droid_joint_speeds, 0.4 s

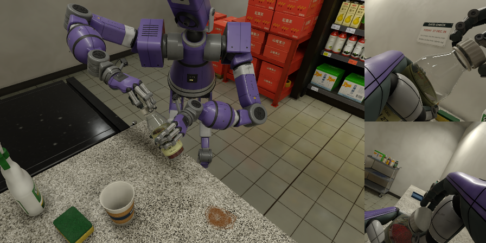R joints 5 119 25 117 12 15 105, 520 -146 215, 29 52 -80, 59 56 58, 47, tips 15 16 124, 24 78 125, 7 78 126, -10 41 66. L joints 74 19 -65 113 -34 -53 125, 562 -119 124, 56 -79 -25, -76 -37 -54, 45, tips 20 -26 121, 22 -104 125, 4 -68 123, -15 -71 120. Torso joints 376. Camera 1120 -15 658, -77 -2 -64, -4 100 1

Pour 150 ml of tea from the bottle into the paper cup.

[0.47, 0.57, -0.35, 0.47, 0.94, -1.12, 0.96, 0.51, 0.000, 0.000, 0.000, 0.000, 0.000, 0.000, 0.000, 0.000, 0.000, 0.000, 0.000, 0.000, 0.00, 0.00, 0.00, 0.00, 0.00, 0.00, 0.00, 0.68, 0.000, 0.000, 0.000, 0.000, 0.000, 0.000, 0.000, 0.000, 0.000, 0.000, 0.000, 0.000, 0.000]
